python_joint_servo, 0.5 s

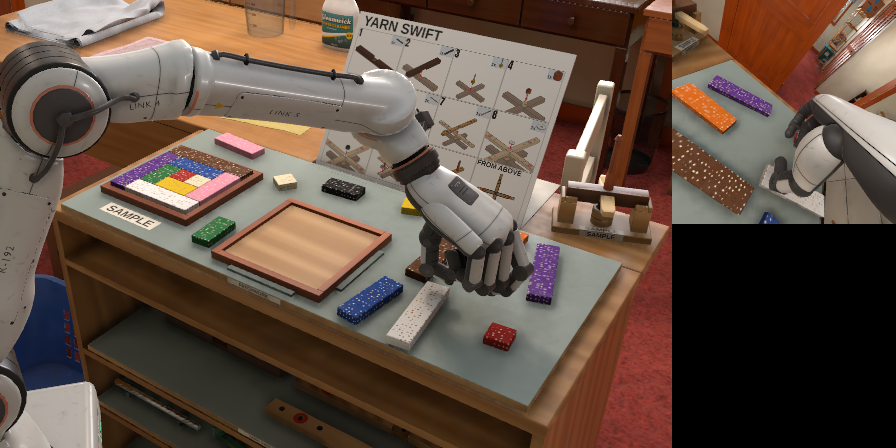R joints -13 19 89 -57 66 58, 725 51 900, 2 -2 -100, 71 -70 3, 25, tips 23 34 155, 24 99 156, 9 61 105, -14 57 93, -31 55 85. Torso joints 332. Base. Camera 287 -770 1563, 24 82 -52, 96 -27 1
arm.servo_j([-0.228, 0.325, 1.551, -0.997, 1.146, 1.006])
arm.gripper.move(0.025)
arm.move_thumb(0.023, 0.034, 0.155)
arm.move_index(0.024, 0.099, 0.156)
arm.move_middle(0.009, 0.061, 0.105)
arm.move_ring(-0.014, 0.057, 0.093)
arm.move_little(-0.031, 0.055, 0.085)
torso.move(0.332)
base.move(0.000, 0.000, 0.000)

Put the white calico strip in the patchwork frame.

arm.servo_j([-0.227, 0.266, 1.579, -0.994, 1.174, 0.974])
arm.move_index(0.023, 0.099, 0.157)
arm.move_middle(0.008, 0.062, 0.105)
arm.move_ring(-0.014, 0.057, 0.094)
arm.move_little(-0.030, 0.056, 0.084)
